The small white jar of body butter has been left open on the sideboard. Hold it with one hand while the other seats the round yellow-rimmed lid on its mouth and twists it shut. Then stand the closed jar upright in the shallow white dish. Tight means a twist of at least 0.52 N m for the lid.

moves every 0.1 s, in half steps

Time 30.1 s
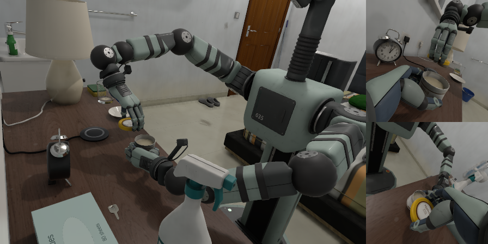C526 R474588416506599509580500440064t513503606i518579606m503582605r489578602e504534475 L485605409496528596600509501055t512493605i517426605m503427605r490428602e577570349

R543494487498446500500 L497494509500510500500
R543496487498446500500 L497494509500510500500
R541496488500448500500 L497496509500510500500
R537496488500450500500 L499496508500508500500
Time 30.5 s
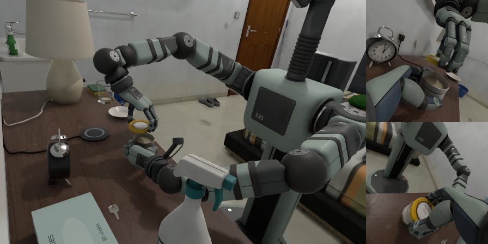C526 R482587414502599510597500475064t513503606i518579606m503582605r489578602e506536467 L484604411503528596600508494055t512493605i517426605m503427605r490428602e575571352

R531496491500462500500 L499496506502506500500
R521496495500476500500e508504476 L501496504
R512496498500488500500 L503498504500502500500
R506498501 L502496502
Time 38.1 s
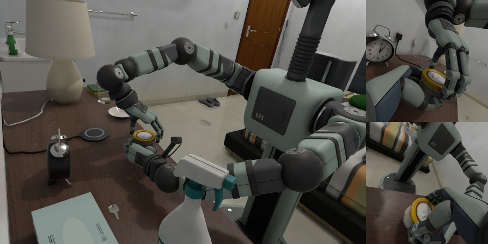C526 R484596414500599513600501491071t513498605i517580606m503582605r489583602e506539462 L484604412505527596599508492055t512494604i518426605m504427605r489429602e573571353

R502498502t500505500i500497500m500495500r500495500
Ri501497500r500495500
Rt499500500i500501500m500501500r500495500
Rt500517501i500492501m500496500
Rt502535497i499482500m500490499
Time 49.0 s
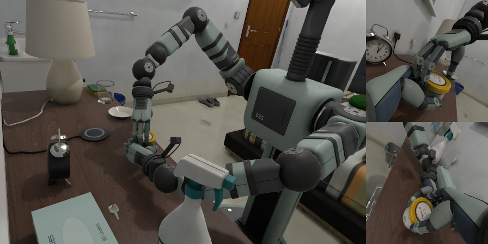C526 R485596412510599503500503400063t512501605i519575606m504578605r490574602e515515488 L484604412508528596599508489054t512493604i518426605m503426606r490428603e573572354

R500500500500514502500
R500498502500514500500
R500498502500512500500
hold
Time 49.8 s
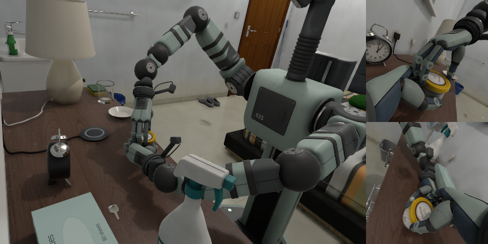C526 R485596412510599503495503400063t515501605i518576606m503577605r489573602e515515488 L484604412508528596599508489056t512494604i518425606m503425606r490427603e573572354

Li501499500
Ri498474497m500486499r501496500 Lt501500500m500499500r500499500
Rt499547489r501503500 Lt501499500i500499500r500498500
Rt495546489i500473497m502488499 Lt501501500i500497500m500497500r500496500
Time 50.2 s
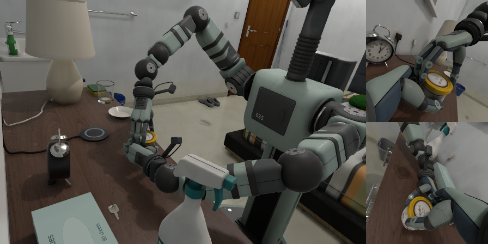C526 R485597412510599503493503400061t526502604i515576605m501576605r489571602e516514488 L484604411506527596599508491060t512497604i519424605m503425606r490426603e573572353

Rt493545490 Lt501504500i500493500m500494500r500493500
Rt492545490r501494500 Lt501509500i499491500m500491500r500491500
Lt501511499i499492499m500489499r500490500
Rt493545489i501472497m503486498r501492500 Lt500506500i499494499r500492499
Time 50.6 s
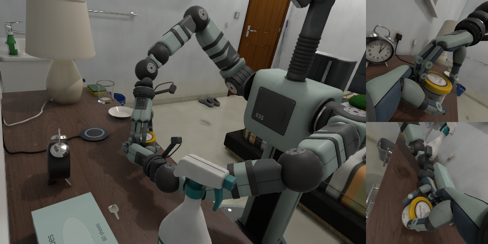C526 R485597412510599503492503400062t520502605i515577605m501577605r490573602e516514488 L484604411505527596599508492078t513506604i518414605m503415606r490416603e573572353

Lt500501501m500496500r500496499
Rt493545489r501493500 Lt500500501m500498500r500497500
R504496510 L502498498t500503499
R503494520 L501498496t500503499r500498500
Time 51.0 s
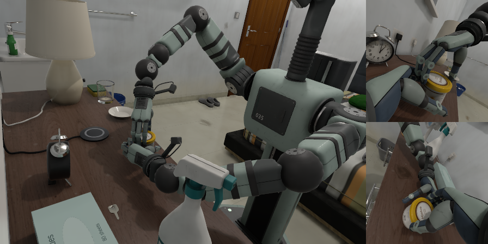C526 R485596413510599502492503400063t513502605i516576606m503578605r489574602e516514489 L483604411505527596599508492080t513509604i517413605m503411605r490410602e573572353

R502490538500502500500 L503498491
R499488555500506500500i500474497r501493499 L506498489500498500500
R487490571500516500500 L514492488498494498500
R474492579500526502500 L525482490493488497500
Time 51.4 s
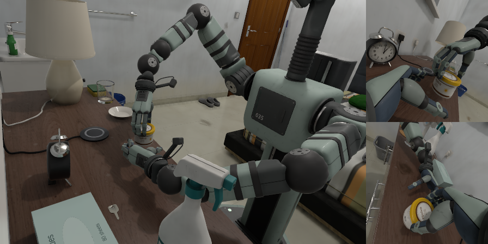C526 R483595425510599501484503401063t511502604i517576606m503578605r490575602e518512497 L485603409503528596600508495080t513511603i517413605m503411605r490410602e575571352

R465494585500534502500 L539472492487478494500
R459496585500538500500 L554466494485472492500
R457498588500538500500 L562462496483468493500
R457498588500538502500 L562462498482466491500
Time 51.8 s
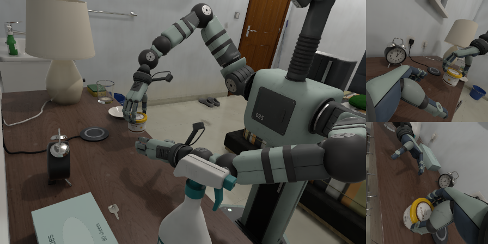C526 R475595440510600498462502408063t511502604i517576606m503578605r490575602e522512510 L493597408488538592599503512080t513511603i517413605m503411605r490410602e586555343

R459500585500538502500e514510552 L562462498482466491500
R457500586500540500500e512512549 L562462498482468491500
R457498586498540500500e512510541 L561462499483468493500
R457496586498538502500 L557464499483470493500
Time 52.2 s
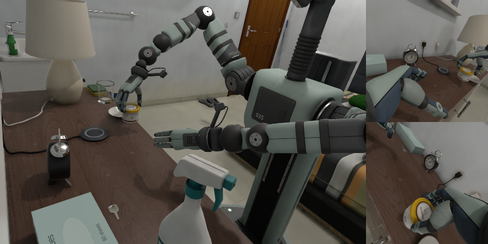C526 R465595460508599494435501424063t511502604i517576606m503578605r490575602e525514521 L506589407467551579592500538080t513511603i517413605m503411605r490410602e598539340

R459498585500538502500 L546472499487476492500e530448511
R457498586500540500500t503546490e514488498 L533478501491484495500
R458498583500538500500e511478480 L518488499495490497500
R461498577500536502500e505482481 L508496497498496498500
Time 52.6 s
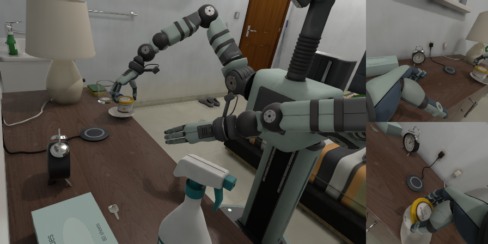C526 R456595476507599492418501442063t511502605i517576606m503578605r490575602e528512522 L511586406460557572588500548080t513511603i517413605m503411605r490410602e602530342

R473498559500528502500e501496494 L504500499
R482498539500518500500e498500498
R493496519500508500500
hold
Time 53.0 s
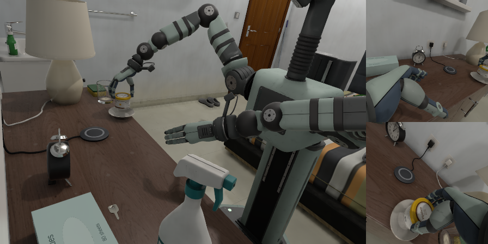C526 R451595485505599491411500455063t511502605i517576606m503578605r490575602e529511522 L512586406461557572588500548080t513511603i517413605m503411605r490410602e602530343

hold
Rt504546490r500492500
hold
hold
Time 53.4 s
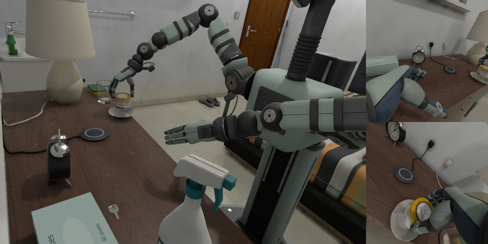C526 R452595485505599491411500455063t512501605i517576606m503578605r489574602e529511522 L512586406461557572588500548080t513511603i517413605m503411605r490410602e602530343

hold
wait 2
R502504498
R502512498502500502500e489500481
R501522496504500501500e485498470
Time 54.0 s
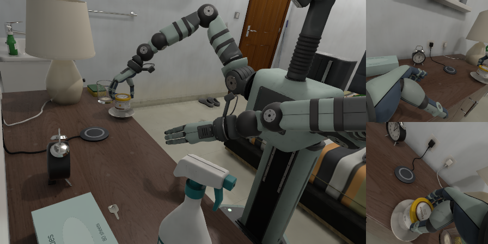C526 R451596485505599491411500455063t513501605i517576606m503578605r489574602e528512521 L512586406461557572588500548080t513511603i517413605m503411605r490410602e602530343

R503528495505500503500e481498467
R503526495e482500473
R504522497e482502478
R504516499e488506488
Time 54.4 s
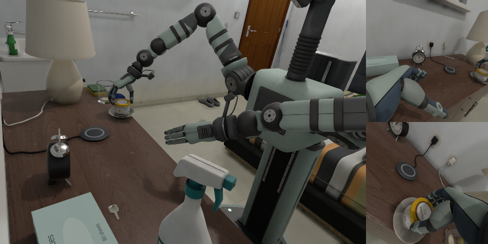C526 R451602484504600493411500454063t513501605i517576606m503578605r489574602e525511515 L512586406461557572588500548080t513511603i517413605m503411605r490410602e602530343

R504512501e491506495
R502508500e491506497
R502504500e494504499
R502502500502500500500e496504499
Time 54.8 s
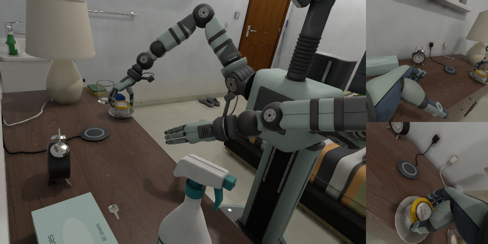C526 R451604484503600493411500455063t513501605i517576605m503578605r489574602e524512515 L512586406461557572588500548080t513511603i517413605m503411605r490410602e602530343

hold
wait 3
Rt501536495i500480499m501488499r500494500
R504502499t500512500i500493500m500496500r500498500
Rt500499500i500501500m500501500r500501500
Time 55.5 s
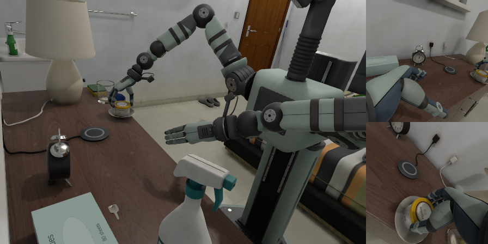C526 R451605484503600494411500455064t513501605i517576606m503578605r489574602e524512515 L512586406461557572588500548080t513511603i517413605m503411605r490410602e602530343

hold
Ri500501500m500501500r500501500
Rt500501500i500501500m500501500r500501500
Rt500498500i500503500m500503500r500504500
Rt500494500i500507500m500507500r500510500
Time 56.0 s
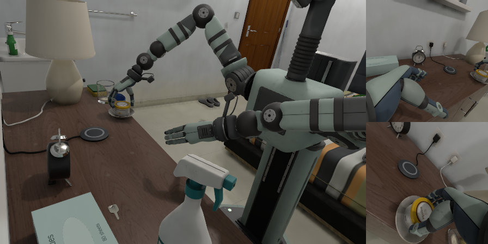C526 R451605484504600494411501455068t512498604i517578605m503580605r489576602e524512515 L512586406461557572588500548080t513511603i517413605m503411605r490410602e602530343

Rt500493499i500508500m500507500
Rt500496500r500507500
Rm501501500
hold
R502496500m501500500
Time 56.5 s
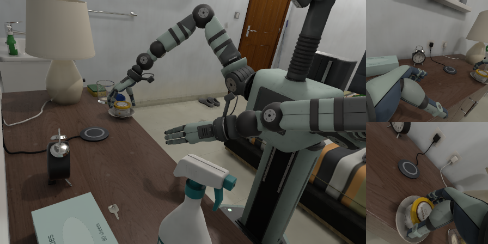C526 R451605484504600494411501455081t512492604i517587605m503587605r489587602e524512515 L512586406461557572588500548080t513511603i517413605m503411605r490410602e602530343

R502490500t500498499i500502499m500503500r501503500
R502480500
R502466500r500502500e512482486
R504454501499500504500e520472475
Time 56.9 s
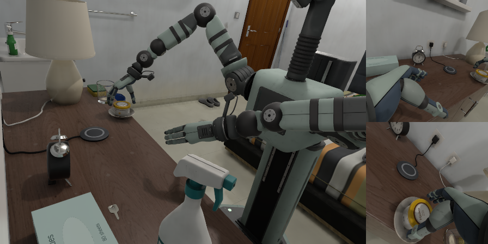C526 R451603484504600494411501455081t512490603i517588604m504589605r490590602e525510514 L512586406461557572588500548080t513511603i517413605m503411605r490410602e602530343

R510444500500500510500e531464465
R518440499499500516500e540460461
R524438500500500524500e549458462
R529438502499500531500e555460461
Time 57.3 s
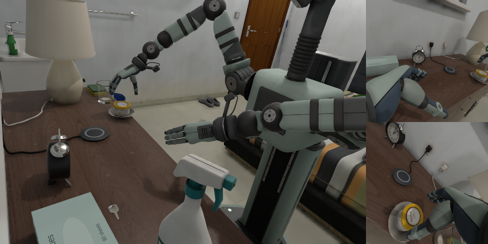C526 R454590484493599493411490455081t512490603i517589604m503590605r489590602e534502507 L512586406461557572588500548080t513511603i517413605m503411605r490410602e602530343

R531442501499500531500e551466453
R529448502498500529500e543472449
R522460501499500522500e530482457
R514472500498500514500e518490471
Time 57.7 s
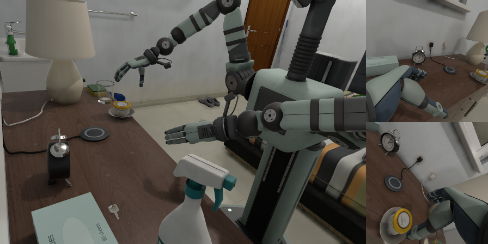C526 R459579485473596492415472455081t512490603i517589604m503590605r489590602e544496498 L512586406461557572588500548080t513511603i517413605m503411605r490410602e602530343

R506486501499500508500e506496485
hold
hold
hold
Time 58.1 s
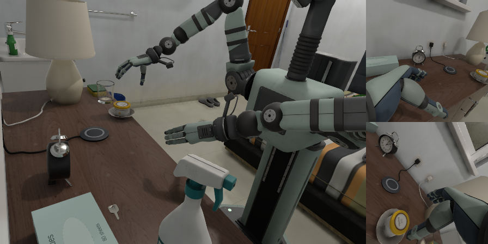C526 R459577485469595492416469455081t512490603i517589604m503590605r489590602e545495496 L512586406461557572588500548080t513511603i517413605m503411605r490410602e602530343

hold
R504498499
hold
hold
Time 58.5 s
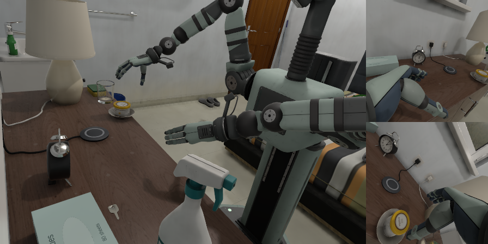C526 R459577485469595492416469455081t512490603i517589604m503590605r489590602e545495496 L512586406461557572588500548080t513511603i517413605m503411605r490410602e602530343

hold
hold
hold
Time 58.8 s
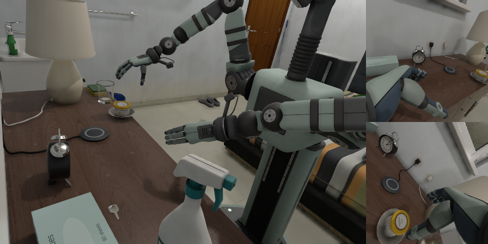C526 R459577485469595492416469455081t512490603i517589604m503590605r489590602e545495496 L512586406461557572588500548080t513511603i517413605m503411605r490410602e602530343

hold
hold
hold
hold
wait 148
done
